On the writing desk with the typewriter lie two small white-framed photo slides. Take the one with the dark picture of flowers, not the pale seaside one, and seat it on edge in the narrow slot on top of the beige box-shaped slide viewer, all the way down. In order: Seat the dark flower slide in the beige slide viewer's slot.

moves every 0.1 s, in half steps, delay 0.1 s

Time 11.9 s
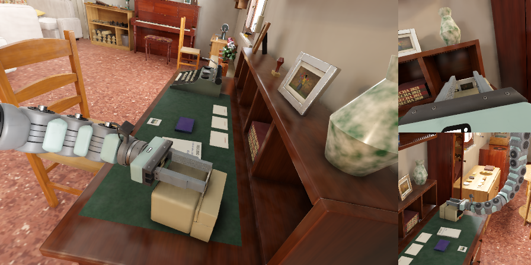C533 R512575321596500472472501404049e401550312

R500512500
hold
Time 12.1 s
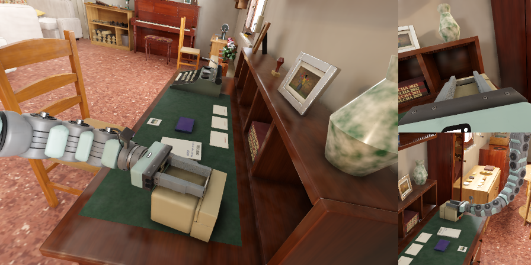C533 R512578321596500472472501404049e401554312

hold
hold
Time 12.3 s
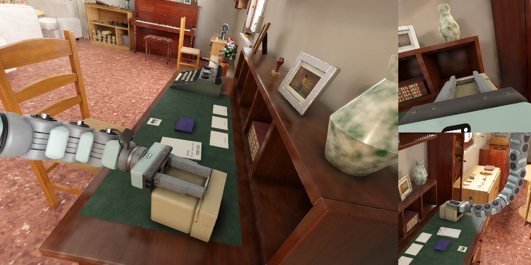C533 R512578321596499472472501404049e401554312

R500502500500500500513
hold
hold
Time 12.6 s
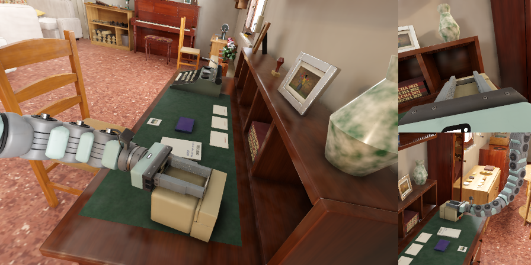C533 R512578321596499472472501404049e401554312

hold
hold
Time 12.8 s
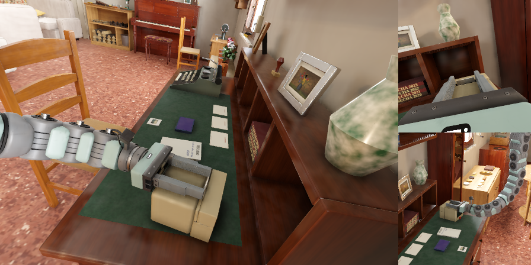C533 R512578322596499472472501404060e401554312

hold
hold
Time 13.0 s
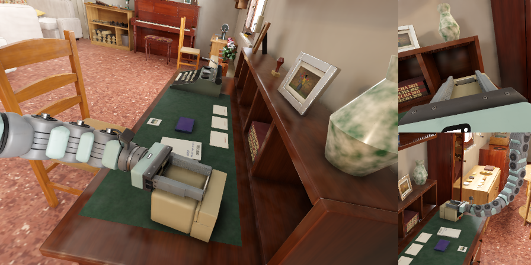C533 R512578321596500472472501404062e401554312

R500496500
R500490500
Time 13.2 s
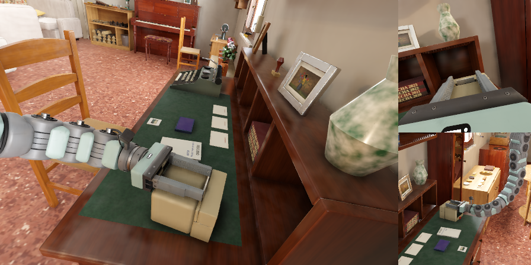C533 R512578321596500472472501404062e401554312

R493478503503500507500
R486468505503500513500
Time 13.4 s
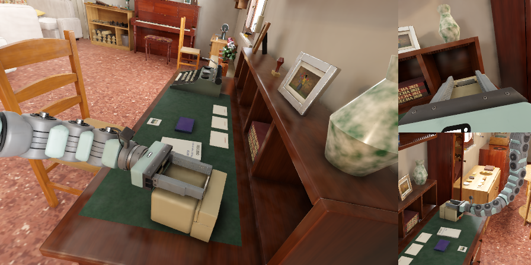C533 R512576322596500472472501404062e401554312

R475464509506498520500
R469466511508498527500
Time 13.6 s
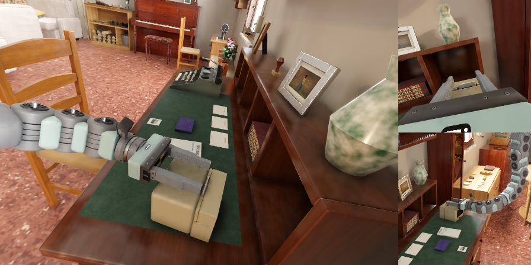C533 R510573322596507472472501404062e397552312

R456468512509498531500
R449466517510500529500e427436565
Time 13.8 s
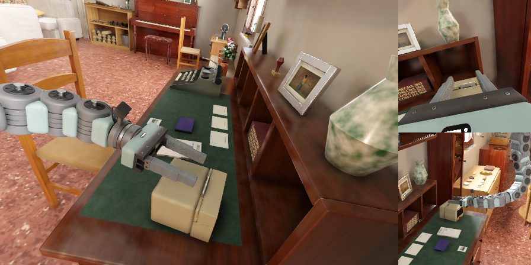C533 R506569323594519473472501404062e390548315

R445472514507500524500e436434563
R451480515506500520500e452442546
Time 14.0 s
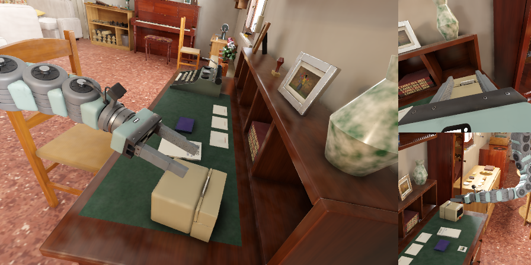C533 R500566325592530474472501404062e383541322

R469490511503498513500
R486496507
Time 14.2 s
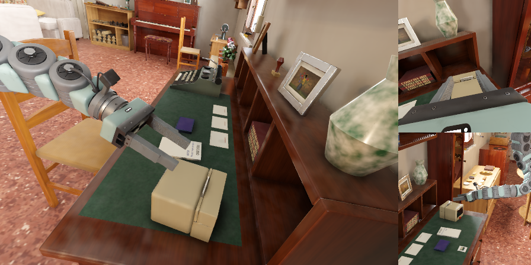C533 R495563326589536474472501404062e377534328

hold
R500502502500500500500
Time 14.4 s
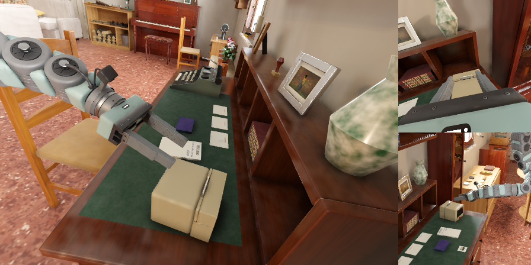C533 R495563326589537475472501404062e376532329

hold
hold
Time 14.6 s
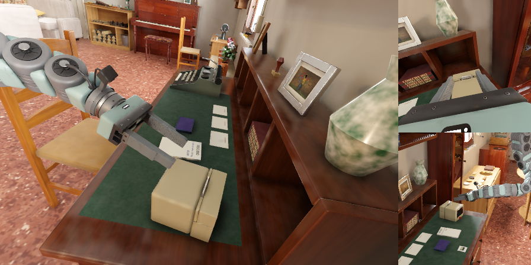C533 R495563326589537475472501404062e376532329

hold
hold
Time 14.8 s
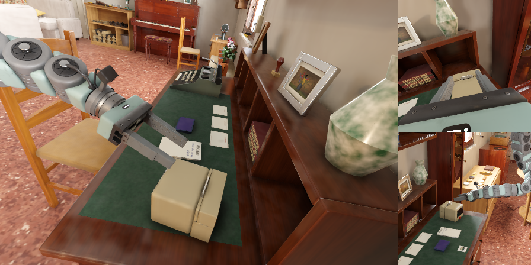C533 R495563326589537475472501404062e376532329

hold
hold
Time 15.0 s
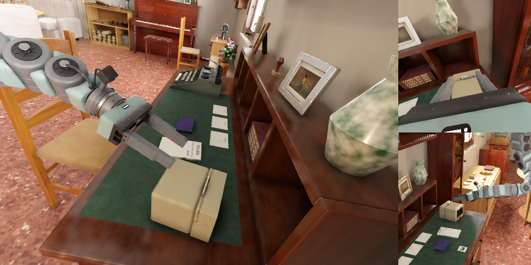C533 R495563326589537475472501404062e376532329

hold
hold
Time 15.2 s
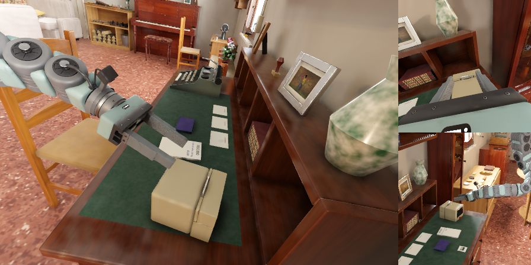C533 R495563326589537475472501404062e376532329

done
